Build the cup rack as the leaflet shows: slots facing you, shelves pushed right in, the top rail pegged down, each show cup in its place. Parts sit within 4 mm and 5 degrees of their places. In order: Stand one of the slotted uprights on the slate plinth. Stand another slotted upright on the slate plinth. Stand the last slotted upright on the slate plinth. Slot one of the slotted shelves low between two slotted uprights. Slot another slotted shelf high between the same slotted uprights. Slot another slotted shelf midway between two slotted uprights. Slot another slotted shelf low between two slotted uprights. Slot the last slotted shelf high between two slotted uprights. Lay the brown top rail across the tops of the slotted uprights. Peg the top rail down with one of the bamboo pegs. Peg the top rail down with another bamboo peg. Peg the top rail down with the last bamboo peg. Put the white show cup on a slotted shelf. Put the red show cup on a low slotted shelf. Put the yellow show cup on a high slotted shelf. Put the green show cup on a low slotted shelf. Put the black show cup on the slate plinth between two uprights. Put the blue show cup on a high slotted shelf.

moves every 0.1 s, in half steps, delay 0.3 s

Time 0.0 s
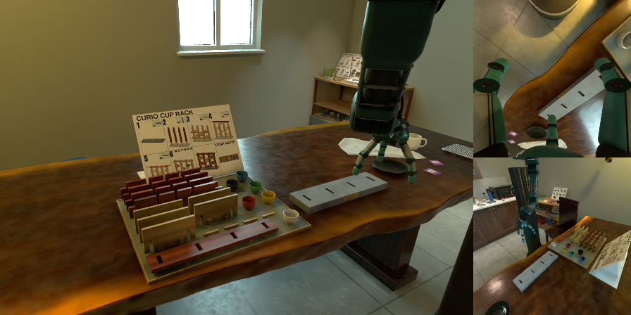C523 R608596463500600500434500575148t500416653i573542653m427542653e572541415

hold
R489506509504504500500t500506500i495497500m505497500
R472516522508512501500t500512500i490494500m510494500
R451530536514518503500i490494500m510494500
R434538549520524502500t500509500i491495500m509495500
R424538554520530502500t500506500i491495500m509495500
R420530552520534504500t500505500i491495500m509495500
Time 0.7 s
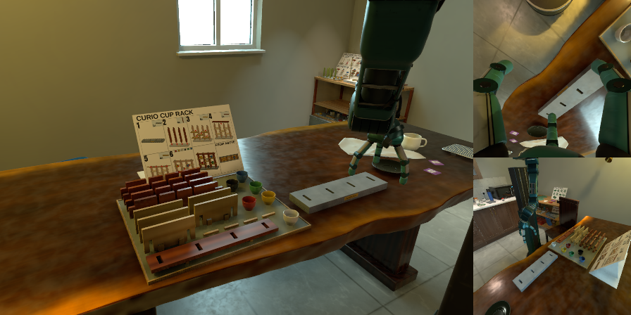C523 R602600468499600506440495580131t500426653i564537653m436537653e570541416

R417522548518534505500t500505500i491495500m509495500
R417516542514536505500t500507500i491495500m509495500
R417508540512536505500t500508500i491495500m510495500
R415502537512536505500t500508500i490494500m510494500
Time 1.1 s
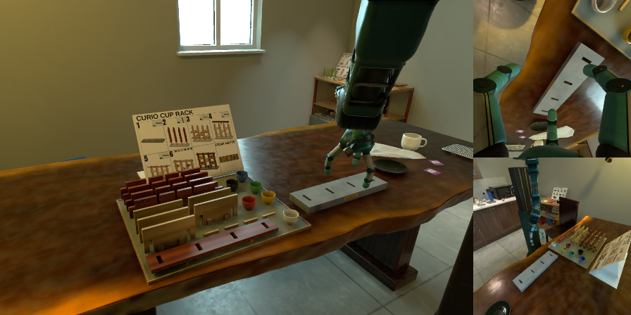C523 R585607479501598520461482590111t500433653i554531653m446531653e563540420

R414496533511538507500t500508500i490494500m510494500
R414490529509538507500t500508500i490494500m510494500
R414482527506538506500t500508500i490494500m510494500
R413478521504538506500t500508500i489494500m511494500
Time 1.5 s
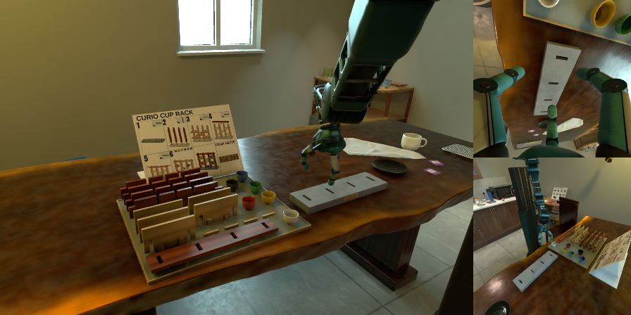C523 R567607488504596528488473595087t500443653i543525653m457525653e556537423

R413474519502538506500t500511500i489494500m511494500
R413470517500538506500t500512500i489494500m511493500
R411464515500538506500t500512500i489494500m510494500
R411458511500538506500t500513499i495497499m505497499
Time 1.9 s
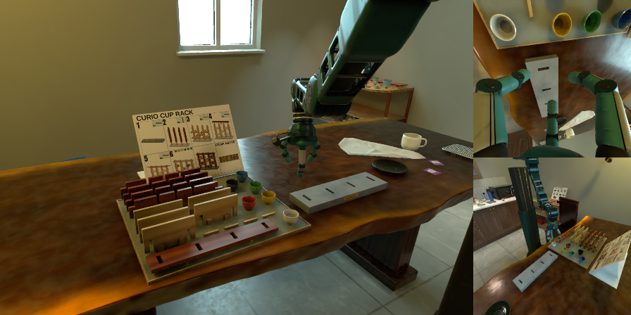C523 R548603493509595530516469594062t500453653i531518653m469518653e548534427

R410454507498538506500t500513499i495497499m504498499
R410452505498538506500t500507499i498499499
R410446503496538506500t500507497i487493495m513493495
R410444501497536508500t500501500i499500500m501499500
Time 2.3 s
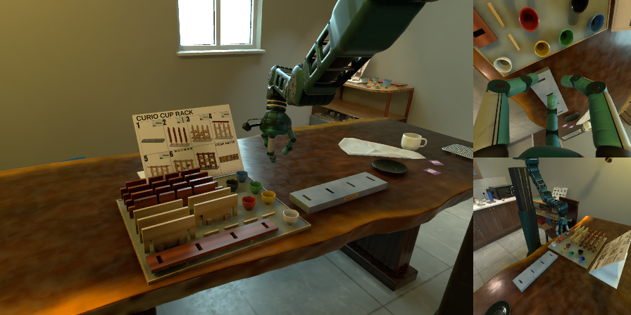C523 R529594495513596526543471585037t500469652i522513652m478513652e539528430

R412440499497536508500t500503501
R413438494497538508500t500501502
R413434494495538510500i501501501m499501501
R415434492495538510500t500509496i487492494m513492494
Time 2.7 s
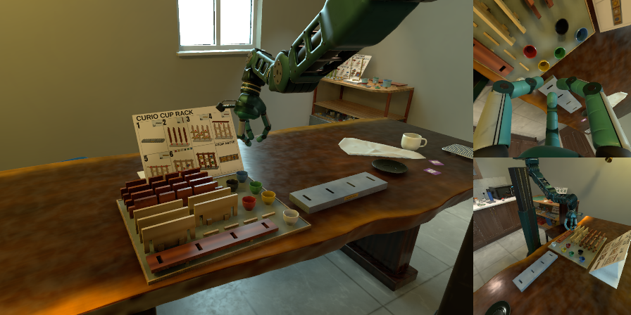C523 R509582495515597520566475571027t500474652i517510651m483510651e530522433

R417432490495536510500t500501500i501500500m499500500
R419432486493536511500i503502501
R419430486493536513500
R423430486493536513500
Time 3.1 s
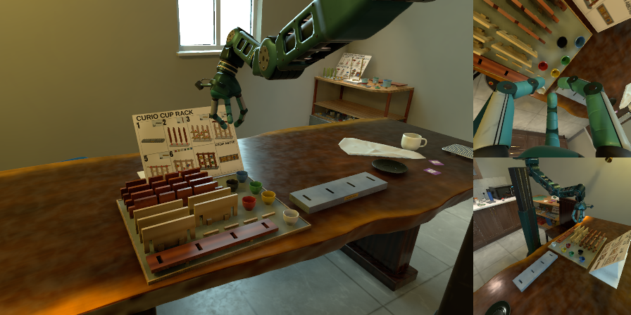C523 R491568493513598512585483550016t500480650i513507649m487507649e522515434

R425430486493536513500
R425428484491536515500
R427430483491534515500
R431434485493532515500
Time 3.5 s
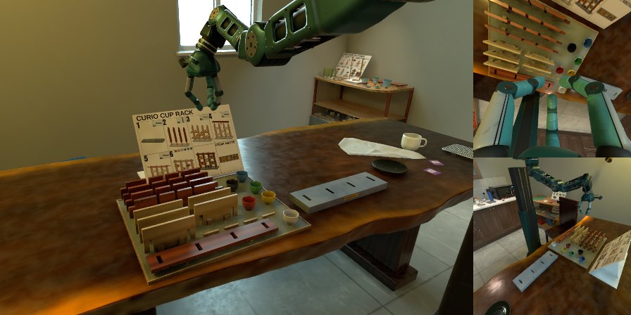C523 R474553490506600504596493526029t500477652i520511652m480511652e515507434

R443444488495528512500
R457460491495520510500
R475476494496512506500
hold
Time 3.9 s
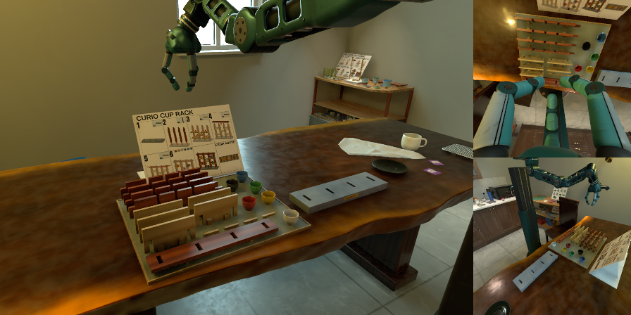C523 R459539487497600498600503503030t500477652i520512652m480511652e510501433

hold
hold
hold
hold
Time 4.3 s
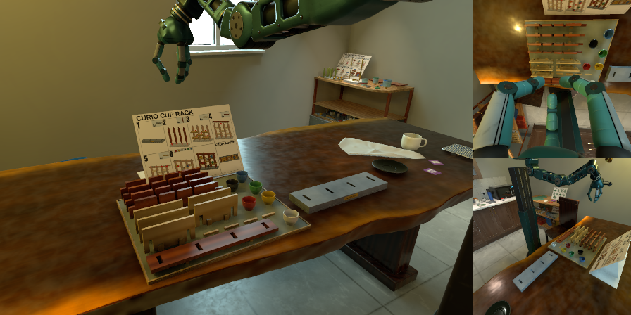C523 R456536486494600497600506497030t500477652i520512652m480511652e508500433

R500504500
R500512500e500510500
R500522500e500520500
R500530500e500530500
R500536500e500536500
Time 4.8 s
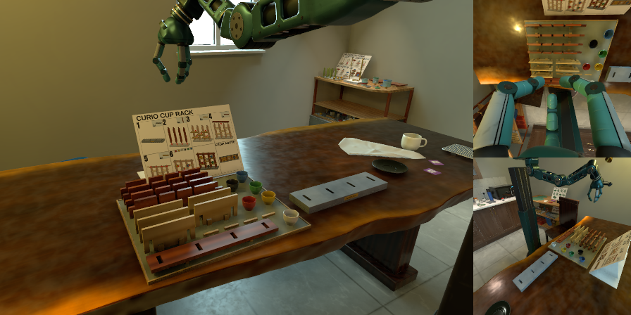C523 R456537486494600497600506497030t500477652i520512652m480511652e508501433

R500544500e500540500
R500544500e500540500
R500540500e500538500
R500536500e500536500
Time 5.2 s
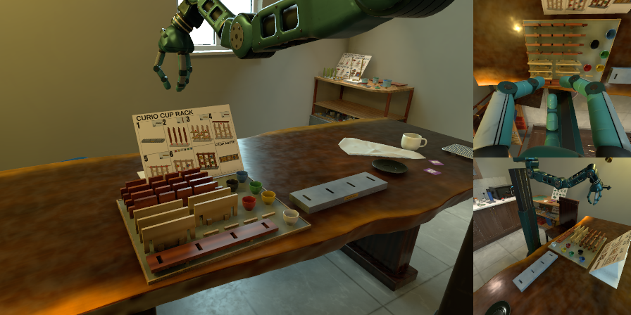C523 R456544486494600497600506497030t500477652i520512652m480511652e509508433

R500538500e500536500
R500536500e500536500
R500534500e500536500
R500536500e500538500
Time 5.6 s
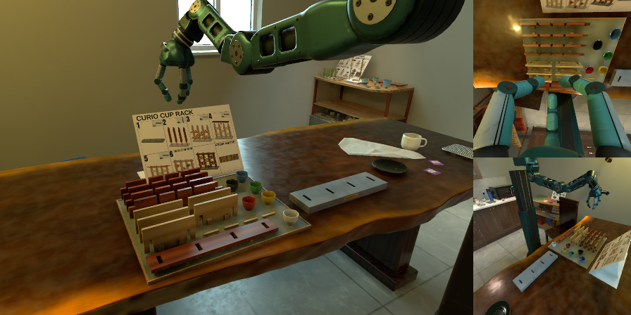C523 R456553486494600497600506497030t500477652i520512652m480511652e509516433

R500538500e500540500
R500542500e500542500
R500540500e500540500
R500538500e500538500
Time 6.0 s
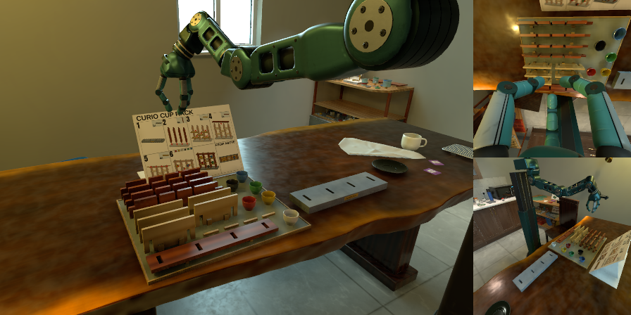C523 R456561486494600497600506497030t500477652i520512652m480511652e509525433

R500538500e500538500
R500538498e500540500
R500538500e500540500
R500542500e500542500
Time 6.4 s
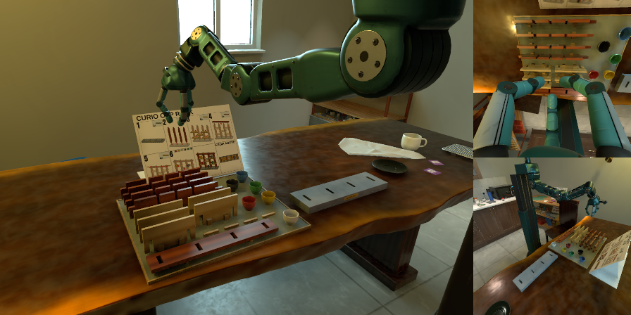C523 R456569486494600497600506497030t500477652i520512652m480511652e509533433

R500542500e500542500
R500540500e500540500
R500540500e500540500
R500540500e500540500
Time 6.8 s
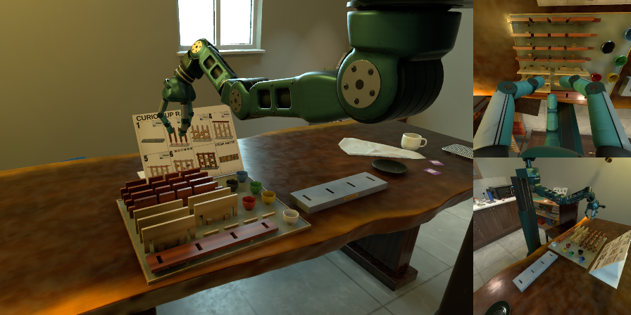C523 R456578486494600497600506497030t500477652i520512652m480511652e509542433

R500542500e500542500
R500542500e500542500
R500542500e500542500
R500540500e500542500
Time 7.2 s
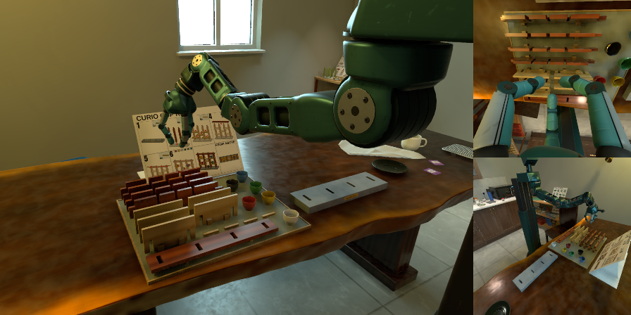C523 R456587486494600497600506497030t500477652i520512652m480511652e509551433

R500544500e500544500
R500542500e500544500
R500542498e500544500
R500540500e500542500
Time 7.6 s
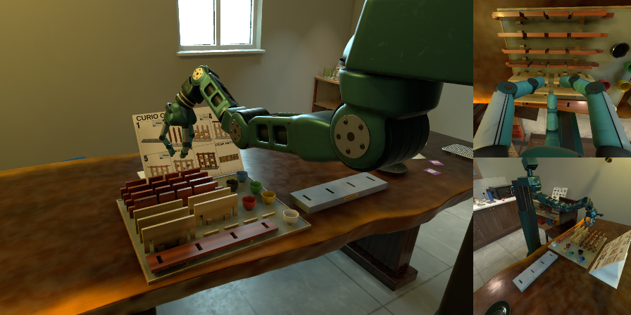C523 R456596486494600497600506497030t500477652i520512652m480511652e509560433

R500542500e500542500
R500538500e500540500
R500532500e498536500
R500522500e498528502
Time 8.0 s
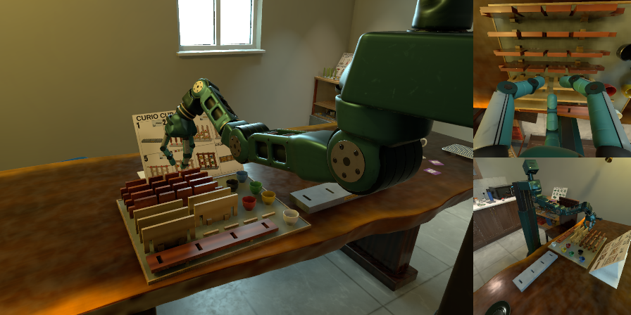C523 R455605486494600497600506497030t500477652i520512652m480511652e508569433

R500514500
R500506500
hold
hold
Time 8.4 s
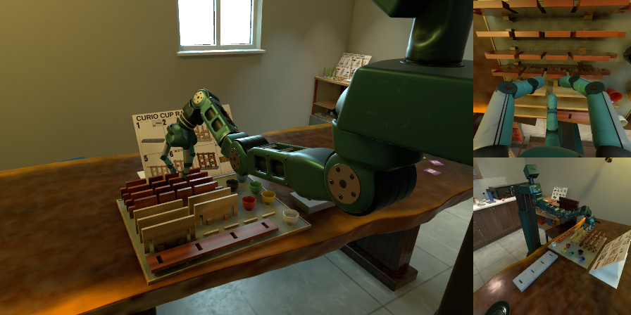C523 R456611486494600497600506497030t500477652i520512652m480511652e508575433

hold
hold
hold
hold
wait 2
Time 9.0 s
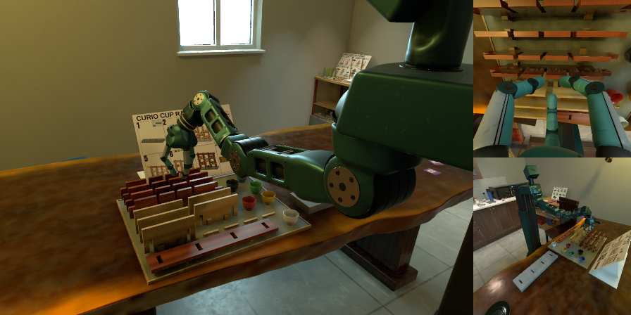C523 R456612486494600497600506497030t500477652i520512652m480511652e508576433

R500520500
R500540498
R500552498
R500554498
R500546498
R500536498
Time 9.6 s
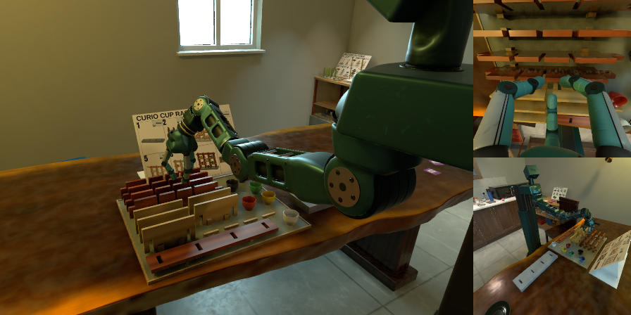C523 R456619486494600497600506497030t500477652i520512652m480511652e509579432

R500530500500500500500
R500528500
R500518500
hold
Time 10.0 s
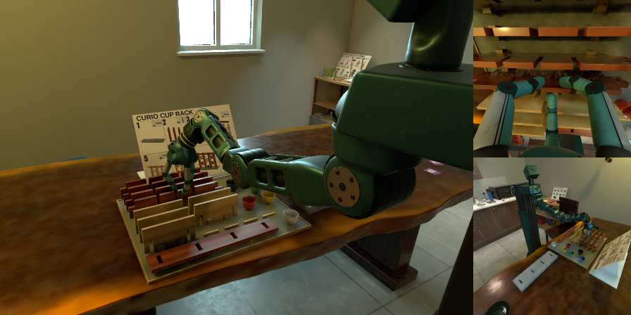C523 R456627486494600496600506497030t500477652i520512652m480511652e509583431

hold
Rt500503500i498499500m501499500
Rt500508500i493496500m506496500
Rt500512500i490494500m509495500
Rt500503500i498499500m503498500
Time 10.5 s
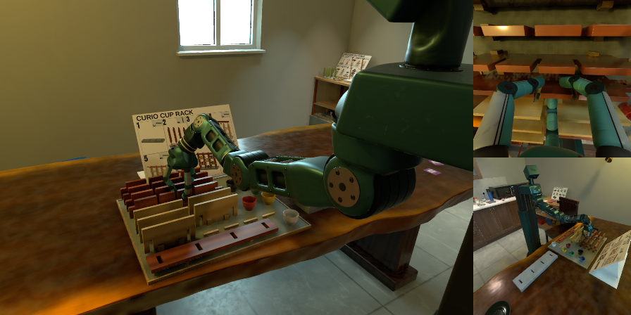C523 R456629486494600496600506497030t500477652i520512652m480511652e510584431

Rt500509496i489494494m511494495
Rt500518489i477487484m523487484
Rt500527482i467481472m534480472
Rt500524483i471483474m535480470
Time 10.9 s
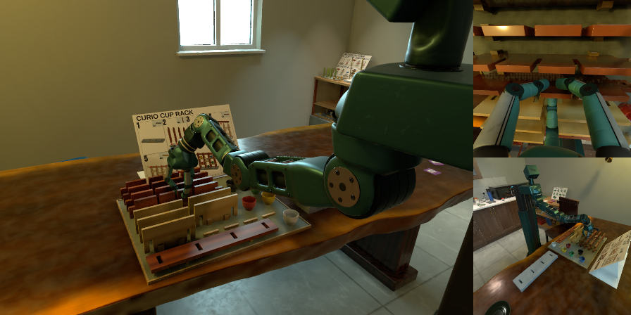C523 R456629486494600496600506497015t500485653i514508652m485509653e510584431

R500496500t500520487i472484476m537478468
R500480500
R500460500i473485476m537479470
R500444500t500520486i473484475
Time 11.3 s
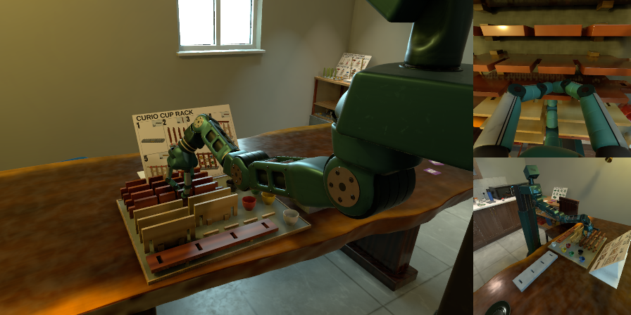C523 R456630486494600496600506497004t500494648i506504648m485509652e510584431

R500430500
R498412500502496500500
R494404498506490500500
R486416497512482501500
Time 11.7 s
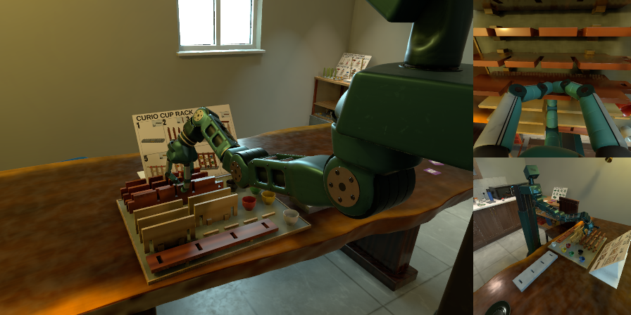C523 R455621486494600497600506497003t500494648i506504648m485509652e509579432

R480438498516474501500
R476452498518470503500
R474458500518468505500
R472462500521468506500
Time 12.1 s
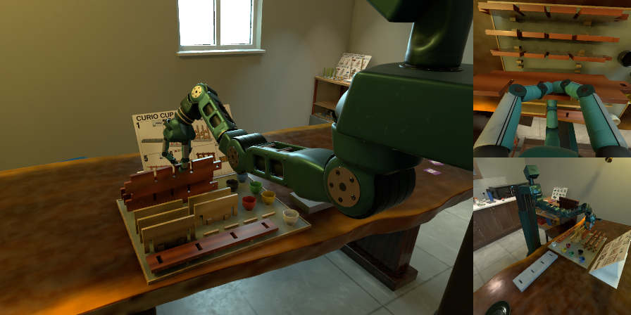C523 R453603486494600503600506507003t500494648i506503648m485509652e506570433

R474464500521470506500
R474466500521470506500
R474466500518470505500
R474468500518470505500
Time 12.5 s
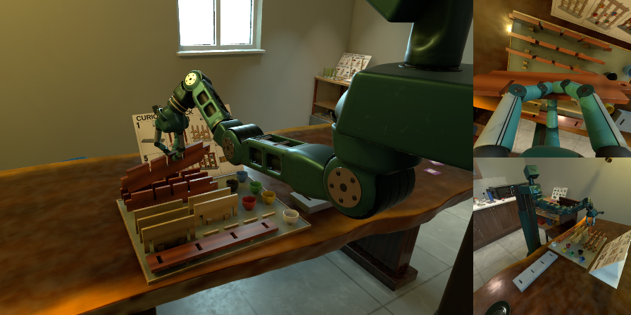C523 R447594486488598516595506531003t500494648i506503648m485509652e503566432

R478470500518474505500
R484478499514480505500
R490482499508486503500
R496490500504492502500
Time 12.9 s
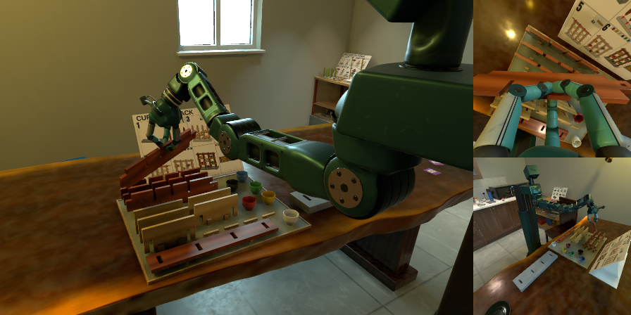C523 R442587487480594526585503552003t500494648i506503648m485509652e502562432

R498496500
hold
hold
hold
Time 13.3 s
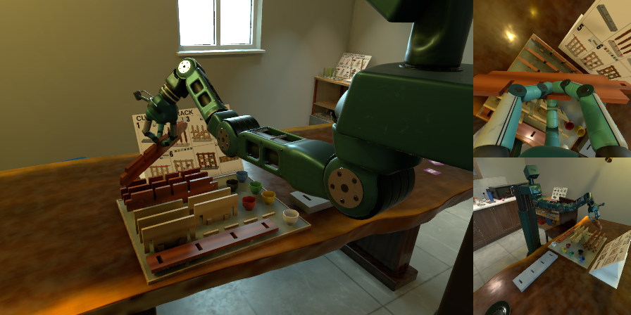C523 R439584487476592530580502560003t500494648i506503648m485509652e501561432

B500500496
B500500488
B500500479
R504500502 B500500471
B500500463
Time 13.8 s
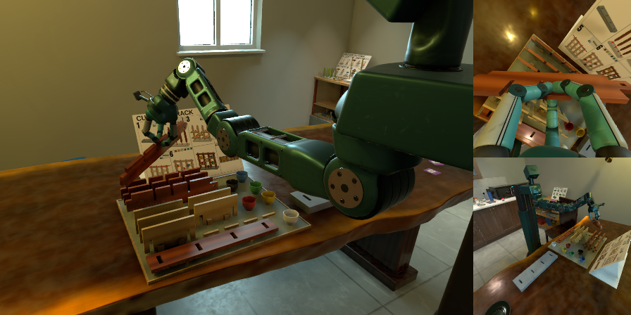C523 R440585487476592530581502559003t500494648i506503648m485509652e502561432

B500500456
R502496500 B500500449
B500500442
R504498500 B500500436
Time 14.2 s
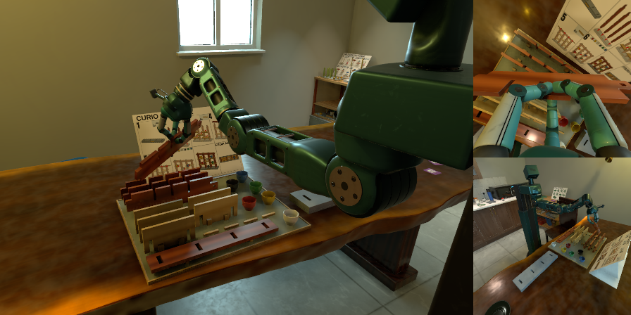C523 R454585499479592532586502551003t500494648i506503648m485509652e512561438

B500500431
B500500427
R500498500 B500500423
B500500420
